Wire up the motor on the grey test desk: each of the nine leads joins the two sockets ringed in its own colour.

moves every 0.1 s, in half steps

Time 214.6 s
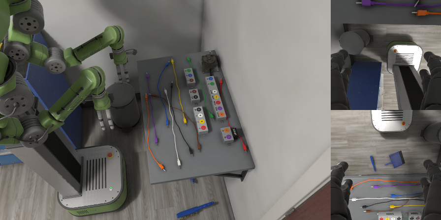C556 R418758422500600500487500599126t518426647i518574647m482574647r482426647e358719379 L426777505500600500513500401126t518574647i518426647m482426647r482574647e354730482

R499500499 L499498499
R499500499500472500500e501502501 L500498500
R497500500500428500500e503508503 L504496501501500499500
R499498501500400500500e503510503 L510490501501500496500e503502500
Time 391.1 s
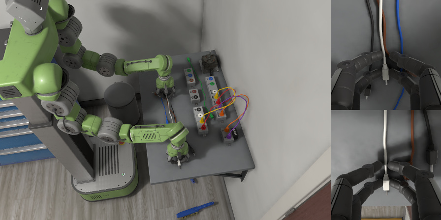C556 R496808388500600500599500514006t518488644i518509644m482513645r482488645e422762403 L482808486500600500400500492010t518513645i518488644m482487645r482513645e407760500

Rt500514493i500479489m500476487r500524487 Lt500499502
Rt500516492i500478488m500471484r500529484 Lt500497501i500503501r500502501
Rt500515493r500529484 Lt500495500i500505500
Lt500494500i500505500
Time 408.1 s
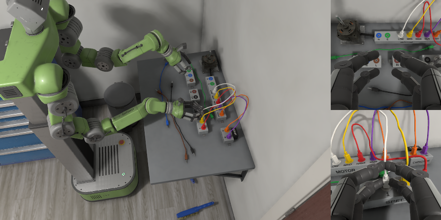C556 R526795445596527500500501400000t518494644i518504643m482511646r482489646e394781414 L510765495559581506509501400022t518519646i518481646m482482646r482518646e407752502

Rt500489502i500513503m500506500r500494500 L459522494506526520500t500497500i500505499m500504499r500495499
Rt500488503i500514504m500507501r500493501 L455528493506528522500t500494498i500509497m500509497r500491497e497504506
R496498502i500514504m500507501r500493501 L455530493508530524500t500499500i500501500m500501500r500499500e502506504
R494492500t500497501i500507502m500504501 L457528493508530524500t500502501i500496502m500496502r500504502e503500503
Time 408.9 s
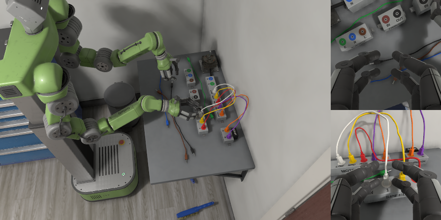C556 R520789445596528500500501400022t518481647i518519647m482519647r482481647e390780413 L491777492529596497465508407020t518518647i518482646m482482647r482518647e404753503

R477438498498496523500 L453532492506530525500
R490440499498492531500i500501500 L456534491506528525500
R500446500497492535500 L459536491508528524500
R504448498497492538500 L460538493508528524500
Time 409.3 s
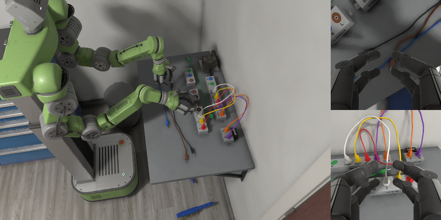C556 R517777445588547504504499400025t518480647i518520647m482520647r482480647e395772414 L481785490511599498444504417020t518518647i518482646m482482646r482518647e403751503

R506448500497492541500 L462540494506528522500
R507448498496490540500 L469542495503518514500
R507450498497492538500 L479542496
R506458497497494533500 L490526499500502503500
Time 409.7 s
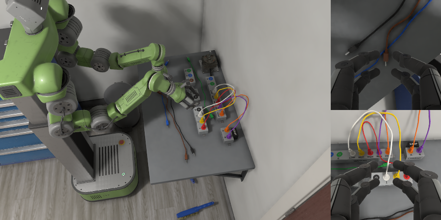C556 R519767445570571507511499401025t518480647i518520647m482520647r482480647e410760419 L474794489500600500433500425020t518518647i518482646m482482646r482518647e401753502

R504466498498494526500
R501480499499496516500 L499498501
hold
hold
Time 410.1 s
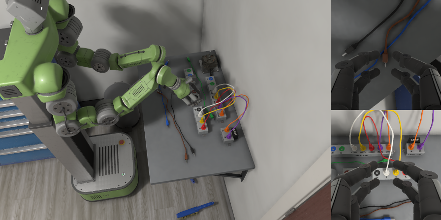C556 R519763445561579508514500401025t518480647i518520647m482521647r482480647e417753420 L474795489499600500433500426020t518518647i518482646m482482646r482518647e401753502

hold
L496520499510506490500
L496540496518512481500
L493544496515512484500
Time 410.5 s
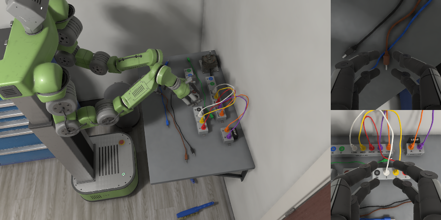C556 R519763445561579508514500401025t518480647i518520647m482521647r482480647e417753420 L474800489506600506430509429020t518518647i518482646m482482646r482518647e398759501

L496538499510508490500
Re501498501 L497532500505504494500e490536499
L499522499
L499512499
